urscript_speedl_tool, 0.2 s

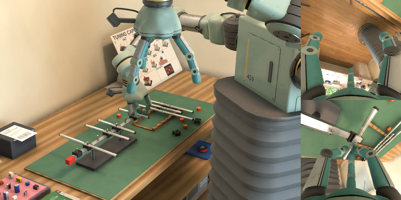R -28 796 1694, 21 93 29, 52 -36 77, 7, tips 0 -15 147, 8 6 147, -7 6 147. L 17 371 975, 0 100 0, -38 0 92, 142, tips 0 82 147, 71 -41 147, -71 -41 147. Base. Camera 906, 0 40 92, 100 -1 0

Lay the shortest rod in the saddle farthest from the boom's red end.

speedl(in_tool([0.003, -0.008, 0.018, 0.00, 0.00, 0.00]), a=5) # right
rq_move(255) # right
set_thumb([0.000, 0.000, 0.000]) # right
set_index([0.000, 0.000, 0.000]) # right
set_middle([0.000, 0.000, 0.000]) # right
speedl(in_tool([0.000, 0.000, 0.000, 0.00, 0.00, 0.00]), a=5) # left
rq_move(0) # left
set_thumb([0.000, 0.000, 0.000]) # left
set_index([0.000, 0.000, 0.000]) # left
set_middle([0.000, 0.000, 0.000]) # left
set_base([0.000, 0.000, 0.00])
